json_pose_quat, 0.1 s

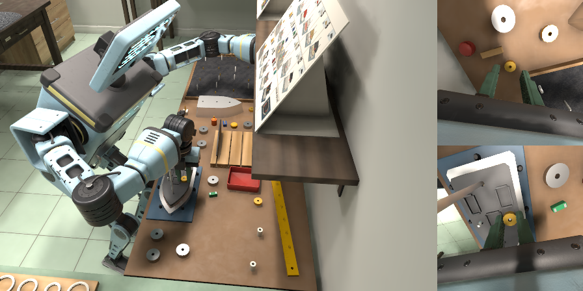R 446 -98 61, 0 0 -100, 96 29 0, 21. L 569 503 60, 0 -1 -100, -98 20 0, 36. Base. Camera 866 -767 862, -31 70 -65, 92 39 -1
{"right": {"position": [0.446, -0.098, 0.061], "rotation": [0.000, -0.595, -0.804, 0.001], "gripper": 0.021}, "left": {"position": [0.569, 0.503, 0.060], "rotation": [0.004, 0.631, -0.775, 0.005], "gripper": 0.036}, "base": [0.000, 0.000, 0.000]}

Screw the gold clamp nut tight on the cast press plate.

{"right": {"position": [0.447, -0.098, 0.061], "rotation": [0.001, -0.760, -0.649, 0.001], "gripper": 0.000}, "left": {"position": [0.570, 0.503, 0.060]}}
